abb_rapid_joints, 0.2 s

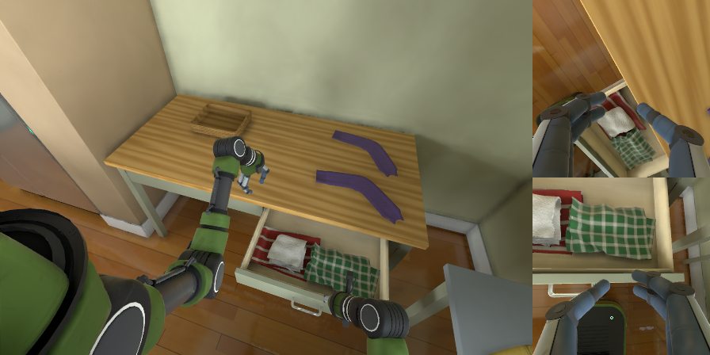R joints -16 -20 124 26 -80 89, 411 -108 774, 44 -12 -89, 12 -97 19, 30, tips 0 -24 146, 12 23 147, -12 24 146. L joints 12 25 91 28 -81 141, 662 286 872, 6 -2 -100, 85 -52 6, 43, tips 0 31 145, 12 -29 146, -12 -30 147. Torso joints 560. Base. Head 21 47. Camera 107 28 1566, 64 24 -73, 36 -93 0
T_ROB_R: MoveAbsJ [-16.4,-19.6,124.3,26.5,-79.7,89.2], vmax, fine, tool0;
T_ROB_R: g_MoveTo 30.4;
T_ROB_R: Set_thumb [0.0,-24.4,145.9];
T_ROB_R: Set_index [11.5,22.6,146.6];
T_ROB_R: Set_middle [-11.5,23.5,146.4];
T_ROB_L: MoveAbsJ [11.8,25.0,90.6,28.0,-81.5,140.6], vmax, fine, tool0;
T_ROB_L: g_MoveTo 42.8;
T_ROB_L: Set_thumb [0.0,30.6,145.1];
T_ROB_L: Set_index [11.5,-29.1,146.4];
T_ROB_L: Set_middle [-11.5,-29.5,146.8];
Set_torso [560.2];
Set_base [0.0,0.0,0.0];
Set_head [20.9,46.9];

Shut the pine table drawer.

T_ROB_R: MoveAbsJ [-6.2,-28.5,119.9,37.4,-70.2,66.9], vmax, fine, tool0;
T_ROB_R: g_MoveTo 30.3;
T_ROB_R: Set_thumb [0.0,-24.3,145.9];
T_ROB_R: Set_index [11.5,22.5,146.7];
T_ROB_R: Set_middle [-11.5,23.7,146.2];
T_ROB_L: MoveAbsJ [11.8,25.3,90.6,27.9,-81.8,140.8], vmax, fine, tool0;
T_ROB_L: Set_thumb [0.0,30.7,145.1];
T_ROB_L: Set_index [11.5,-29.5,146.4];
T_ROB_L: Set_middle [-11.5,-29.6,146.7];
Set_head [20.9,47.1];
